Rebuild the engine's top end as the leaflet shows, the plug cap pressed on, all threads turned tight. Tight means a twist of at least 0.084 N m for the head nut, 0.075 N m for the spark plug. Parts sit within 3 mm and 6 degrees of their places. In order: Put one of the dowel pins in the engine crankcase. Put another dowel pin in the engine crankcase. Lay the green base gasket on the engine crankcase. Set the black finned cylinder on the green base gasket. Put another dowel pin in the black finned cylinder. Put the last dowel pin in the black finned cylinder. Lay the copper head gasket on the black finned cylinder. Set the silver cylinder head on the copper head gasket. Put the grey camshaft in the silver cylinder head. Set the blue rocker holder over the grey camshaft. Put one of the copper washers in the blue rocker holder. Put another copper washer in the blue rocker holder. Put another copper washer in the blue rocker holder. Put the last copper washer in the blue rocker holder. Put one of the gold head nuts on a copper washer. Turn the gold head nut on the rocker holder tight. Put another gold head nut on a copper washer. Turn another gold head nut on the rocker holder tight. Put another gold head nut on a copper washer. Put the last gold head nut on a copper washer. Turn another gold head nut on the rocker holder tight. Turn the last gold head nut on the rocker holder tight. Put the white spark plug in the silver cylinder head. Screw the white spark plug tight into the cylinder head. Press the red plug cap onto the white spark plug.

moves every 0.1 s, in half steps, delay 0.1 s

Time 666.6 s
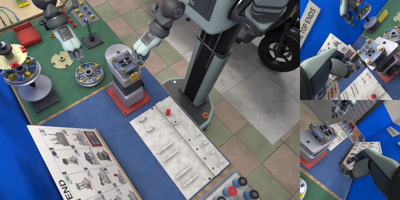C561 R442648373499600500560500420012t513523604i512557607m505537562r492533555e471592449 L498647371501600500581499559004t515472604i515449605m506462553r492464547e568561360

L474484525499490502500
L471494525499490502500
R502500501 L466498530500490500500
L464500531500488500500
L464500531500488500500
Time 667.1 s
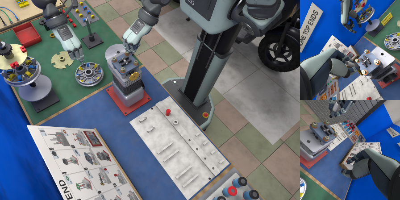C561 R442648373499600499560500420012t513523604i512557607m505537562r492533555e471592449 L489643378501600500575500566004t515472604i515449605m506462553r492464547e560560370

L466502530500488500500
L470504527500490500500
L474508525499492502500
L476510524501492503500
L478516520502492501500e464526522
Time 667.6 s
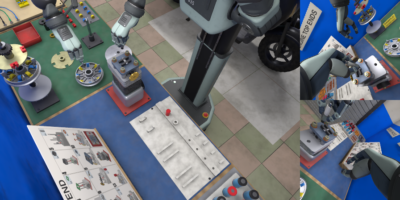C561 R442648373499600499560500420012t513523604i512557607m505537562r492533555e471592449 L480644386501600500568500573004t515472604i515449605m506462553r492464547e550563381

L479522518500492500500e461532514
L484532514500494500500e461534509
L490540511500496500500
L494544508500496500500
L496542507e471534503
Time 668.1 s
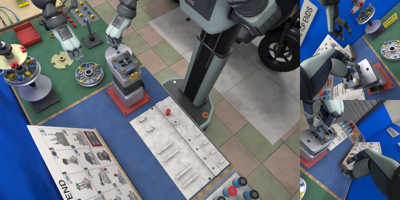C561 R442648373499600499560500420012t513523604i512557607m505537562r492533555e471592449 L474652391501600500564499577004t515472604i515449605m506462553r492464547e541570386

L498528504499498502500e478528495
L502510501
hold
hold
hold
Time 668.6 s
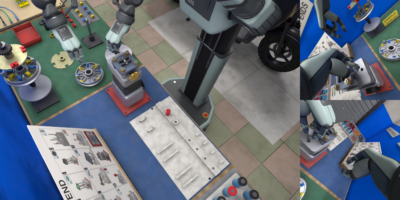C561 R442648373499600499560500420012t513523604i512557607m505537562r492533555e471592449 L473658392501600500562500578004t515472604i515449605m506462553r492464547e537574386

hold
R504498500 L504500497
R508498497 L503500495
hold
hold
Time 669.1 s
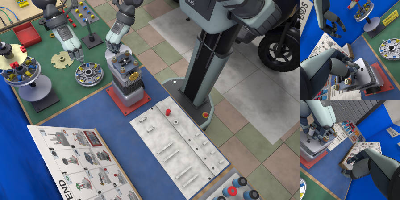C561 R443648373499600499560500420012t513523604i512557607m505537562r492533555e471592449 L473658391501600500562500578004t515472604i515449605m506462553r492464547e537575386

hold
hold
L505508498502502501500
L507516499504502502500
L509518500505502503500
L510516498505502503500
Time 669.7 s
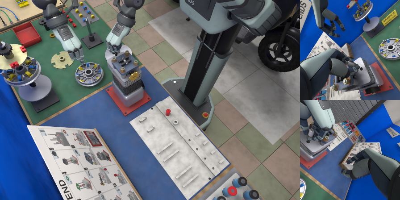C561 R443648373499600499560500420012t513523604i512557607m505537562r492533555e471592449 L473660391500600501563499578004t515472604i515449605m506462553r492464547e537575384

L507510499
hold
hold
hold
L503502499500500504500
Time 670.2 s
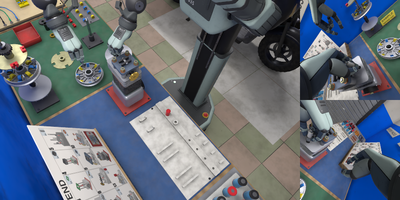C561 R443648373499600499560500420012t513523604i512557607m505537562r492533555e471591449 L474663391499600503564498577004t515472604i515449605m506462553r492464547e537576382

L504506497501500507500
hold
L504500497
L503502499
L504504500
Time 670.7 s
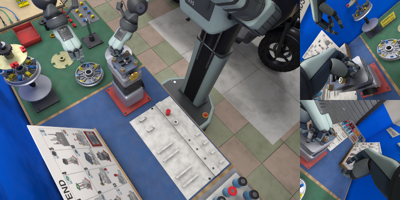C561 R443648373499600499560500420012t513523604i512557607m505537562r492533555e471592449 L474664391496600504564500577004t515472604i515449605m506462553r492464547e537576381

L504506500
L503506499
hold
hold
hold
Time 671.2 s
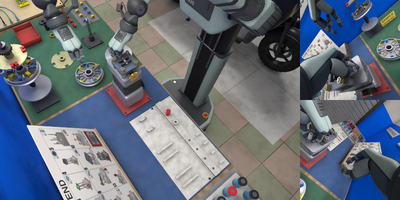C561 R443648373499600499560500420012t513523604i512557607m505537562r492533555e471592449 L474665391496600504564500577004t515472604i515449605m506462553r492464547e536577381

L504504500
L506508501
L505506503
hold
Lt501480492r499499500
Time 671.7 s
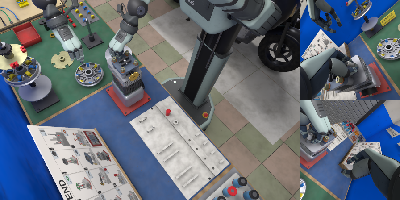C561 R443648373499600499560500420012t513523604i512557607m505537562r492533555e471591449 L474666391496600504564500577004t515472604i515449605m506462553r492464547e536577381

L504502500500500500500
Ri499499500 Lt500484495i501517493
Lt500495498i500506498r501501500
Lt501500500i501500500r501501500
L504504500t501501500i501499500
Lt500501500
Lt500501500i500499500
Lt500503500i500498500
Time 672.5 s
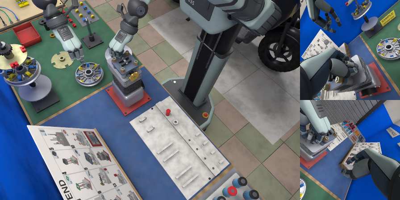C561 R443648373499600499560500420011t513523604i512557607m505537562r492533555e471592449 L474667391496600503564500577007t516474604i515447606m506462553r492464547e536578381

L504500500t499507500i499494500m500501502r500501502
Lt498506500m500501504r500501504
Li498496500m499501508r500502505
Lt498501500m499500507r500501505
Lm500500506r500500505
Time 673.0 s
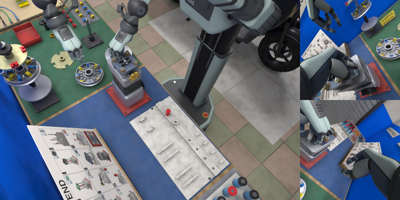C561 R443648373499600499560500420011t513523604i512557607m505537562r492533555e471592449 L474667391496600503564500577015t514480604i514441606m505464558r492466551e536578382

Lm500499506
Lm500499506
Lm500498505
hold
R506500501502498501500 L505496496
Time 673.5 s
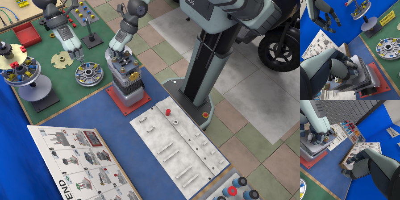C561 R443648373499600499560500420011t513523604i512557607m505537562r492533555e471592449 L474666391496600503564500577016t513480604i513441606m505464565r492466555e536578382

R513500505500484500500 L505474496m500499501
R522500509500466500500 L504450497m500499500
R534500518500444500500 L503432499
R543500525500424500500 L504430500m500501497
R551502531500412500500 L512446495500504500500
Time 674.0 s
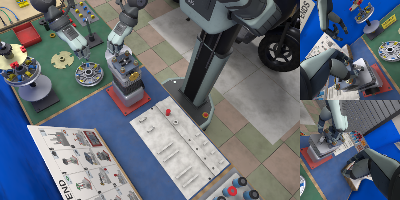C561 R447648375499600499582500443011t513523604i512557607m505537562r492533555e471594446 L474656391496600503564500577016t513480604i513441606m505462566r492466555e539573382

R555502533500404500500 L523468485500508500500m500501497
R556504531501402498500 L547486466498518499500
R556504531503402499500 L570494448498528499500
R559504530502402501500e529490470 L581498440498532499500e575488404
R559502530500402500500e535468475 L580498445500530500500e578498405
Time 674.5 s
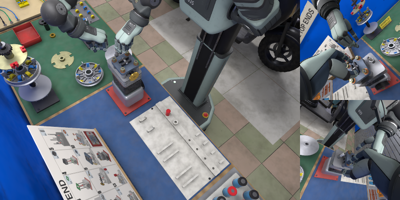C561 R461649384500600499596501529011t513523604i512557607m505537562r492533555e475599437 L485650383497600503575500566016t513480604i513441606m505463563r492466555e551565371

R553500532500410500500e539462477 L562500458500524500500
R544500532500420500500e538466479 L543502473498518499500
R531502527500438500500e533478481 L530508482499514497500
R519502519500458500500e523488485 L524514483499510497500
R511502510500480500500e512496490 L525522482498510499500
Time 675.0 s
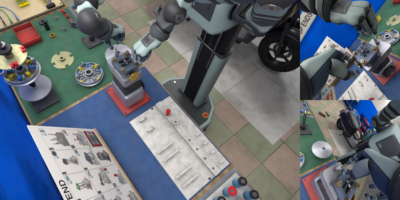C561 R472650390499600499552501585011t513523604i512557607m505537562r492533555e485588432 L498651373498600503586500550016t513480604i513441606m505463563r492466555e567566354

R504500505501494498500e502502496 L530528482498512499500
L531532480500512500500
L530532482500512500500
L527532483498510499500
L525532486498510499500
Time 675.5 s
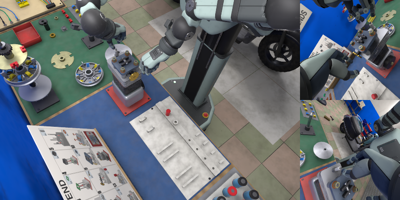C561 R473650391500600500547500588011t513523604i512557607m505537562r492533555e487587431 L506659367499600502591500541016t513480604i513441606m505463563r492466555e574571344

L523538487500510500500
L523546485500510500500
L527552483498510499500
L530556482498510499500
L540568480500514500500e541578451
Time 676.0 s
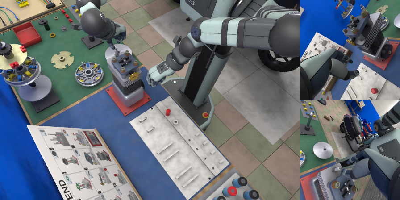C561 R473650391500600499547500588011t513523604i512557607m505537562r492533555e487587432 L512671362500600502595500532016t513480604i513441606m505463563r492466555e578580335

L548584477498518499500e560596445
L554594474498518499500
L554592474498518499500
L545576478497516501500
L534556486497514501500
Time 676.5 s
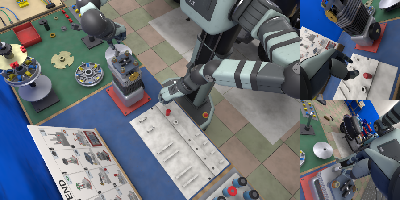C561 R473650391500600500547500588011t513523604i512557607m505537562r492533555e487587432 L525694355500600502599499517016t513480604i513441606m505463563r492466555e595604324

L519530494
hold
hold
hold
hold
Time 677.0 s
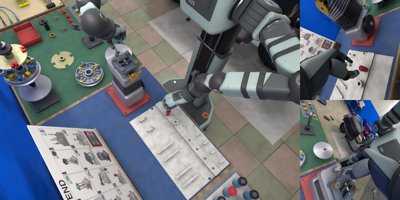C561 R473650391500600499548500588011t513523604i512557607m505537562r492533555e487587432 L528700354500600501599500513016t513480604i513441606m505463563r492466555e602611323

hold
L500498504
R500500504 L497498505
L497498505
hold
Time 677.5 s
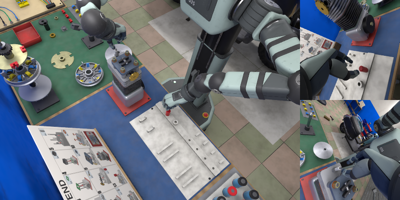C561 R473650391500600500547500588011t513523604i512557607m505537562r492533555e487587432 L528700354500600501599500513016t513480604i513441606m505463563r492466555e602611323

hold
hold
R502514505
R502530505
R500538504
R498534504
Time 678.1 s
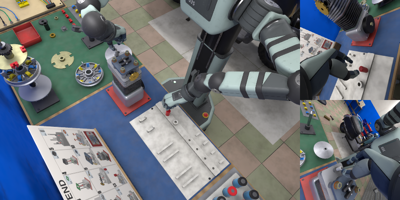C561 R473653391500600500547500588011t513523604i512557607m505537562r492533555e487589431 L528700354500600501599500513016t513480604i513441606m505463563r492466555e601611323

R501520503
R503506504
hold
hold
hold
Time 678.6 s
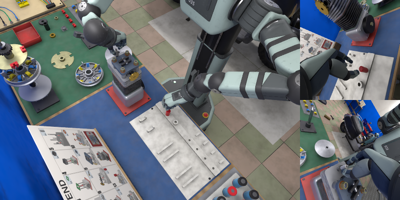C561 R473658391500600500548500588011t513523604i512557607m505537562r492533555e487591429 L528700354500600501599500513016t513480604i513441606m505463563r492466555e601611323

hold
R500500504
R497500505
hold
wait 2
Rt499503500i500492500
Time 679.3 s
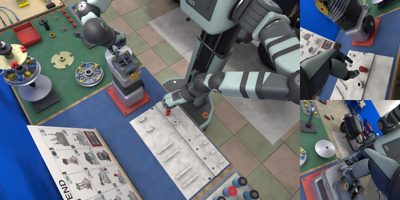C561 R472658391500600500547500588011t513523604i512557607m505537562r492533555e487591429 L528700354500600501599500513016t513480604i513441606m505463563r492466555e601611323

Rt499504500
Rt500504500
Rt500504500i500496499
Rt500504500
Rt500501500i500497499
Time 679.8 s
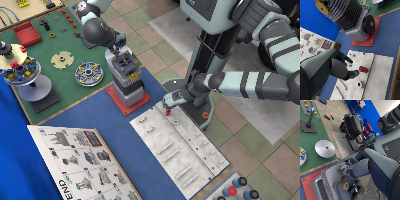C561 R472658391500600500547500588003t513527605i513549607m505537562r492533555e487591429 L528700354500600501599500513016t513480604i513441606m505463563r492466555e601611323

Rt500505500i499501500
Rt500506500i500500499
R503498504500506500500
R503500504500518500500t501506499i501497498
R502500505500542500500t501507498
R501500507500576500500t500507498
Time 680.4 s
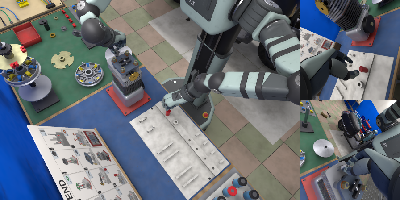C561 R473658391500600500556500583001t513529606i513549606m505537562r492533555e486591430 L528700354500600501599500513016t513480604i513441606m505463563r492466555e601611323

R502500505500598500500i500496499
R502500505500604500500t501507498
R503498506500604500500t502508498
R503498506500604500500t504508497i501495498
R503500504500606500500
